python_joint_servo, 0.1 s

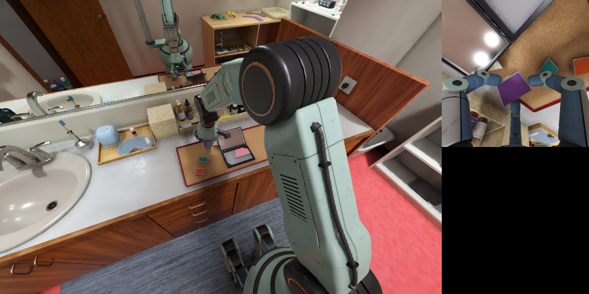R joints -7 25 97 -2 39 -97, 521 67 58, 13 2 -99, -26 97 -1, 48, tips 0 -33 135, 27 15 135, -28 16 135. Torso joints 152. Base. Camera 53 183 638, 58 -22 -79, -36 -93 0
arm.servo_j([-0.122, 0.442, 1.699, -0.030, 0.672, -1.695])
arm.gripper.move(0.048)
arm.move_thumb(0.000, -0.033, 0.135)
arm.move_index(0.027, 0.015, 0.135)
arm.move_middle(-0.028, 0.016, 0.135)
torso.move(0.152)
base.move(0.000, 0.000, 0.000)

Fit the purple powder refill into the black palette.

arm.servo_j([-0.078, 0.363, 1.843, 0.012, 0.535, -1.399])
arm.gripper.move(0.046)
arm.move_thumb(0.000, -0.032, 0.135)
arm.move_middle(-0.027, 0.015, 0.135)
